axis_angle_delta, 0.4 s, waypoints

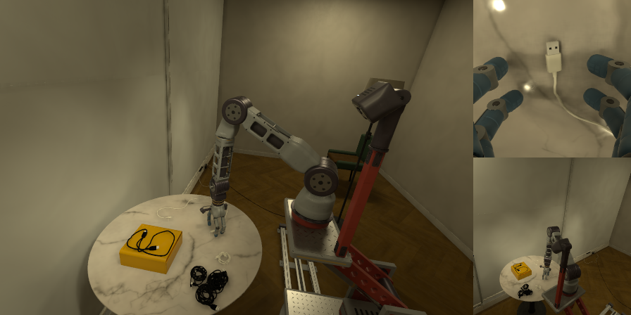R 651 -93 28, 1 3 -100, 57 -82 -2, 72, tips 18 -48 147, 18 40 147, -18 40 147, -18 -39 147. Base. Camera 499 826 835, 8 -92 -39, -99 -13 9

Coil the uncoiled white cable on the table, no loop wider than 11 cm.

position: 0.0 0.0 0.0; gripper: 4.2; thumb: 0.0 1.5 0.0; index: 0.0 -1.9 0.0; middle: 0.0 -1.9 0.0; ring: 0.0 1.8 0.0
base: 0.0 0.0 0.0
